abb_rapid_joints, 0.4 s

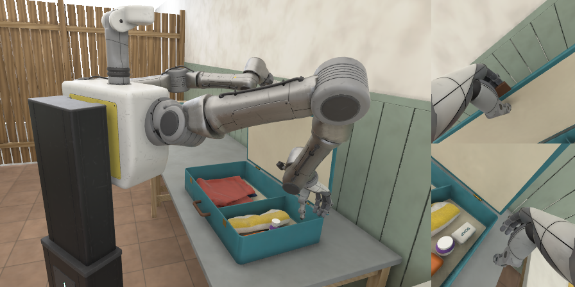R joints -18 114 -34 132 12 -39 118, 409 -525 179, -4 2 -100, 89 -46 -4, 58, tips 13 14 134, 25 88 135, 7 88 135, -11 88 131. L joints 100 9 -70 77 49 -63 65, 681 -301 473, 25 -16 -95, -79 53 -30, 26, tips 15 -29 134, 25 -72 135, 7 -72 135, -11 -72 132. Torso joints 792. Base. Camera -488 -707 685, 80 52 -30, 56 -83 5
T_ROB_R: MoveAbsJ [-17.9,113.6,-34.0,132.1,11.9,-38.8,117.7], vmax, fine, tool0;
T_ROB_R: g_MoveTo 57.6;
T_ROB_R: Set_thumb [12.6,13.8,133.7];
T_ROB_R: Set_index [25.2,87.7,135.0];
T_ROB_R: Set_middle [6.6,87.6,135.4];
T_ROB_R: Set_ring [-11.2,88.1,131.1];
T_ROB_L: MoveAbsJ [99.8,9.2,-70.4,76.7,48.7,-63.1,64.7], vmax, fine, tool0;
T_ROB_L: g_MoveTo 26.4;
T_ROB_L: Set_thumb [15.1,-29.3,134.0];
T_ROB_L: Set_index [24.8,-72.0,135.2];
T_ROB_L: Set_middle [6.7,-71.9,135.0];
T_ROB_L: Set_ring [-11.3,-72.3,131.6];
Set_torso [792.0];
Set_base [0.0,0.0,0.0];

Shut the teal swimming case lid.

T_ROB_R: MoveAbsJ [-3.5,122.4,-62.4,123.0,-28.2,-24.2,152.9], vmax, fine, tool0;
T_ROB_R: Set_thumb [12.4,14.0,133.7];
T_ROB_R: Set_middle [6.6,86.7,135.8];
T_ROB_R: Set_ring [-11.2,88.2,131.1];
T_ROB_L: MoveAbsJ [99.9,9.2,-70.4,76.7,48.7,-63.2,64.7], vmax, fine, tool0;
T_ROB_L: g_MoveTo 26.3;
T_ROB_L: Set_thumb [15.3,-29.8,134.0];
T_ROB_L: Set_index [24.8,-71.6,135.6];
T_ROB_L: Set_middle [6.6,-71.6,135.4];
T_ROB_L: Set_ring [-11.3,-72.1,131.5];
Set_base [0.1,0.1,0.0];
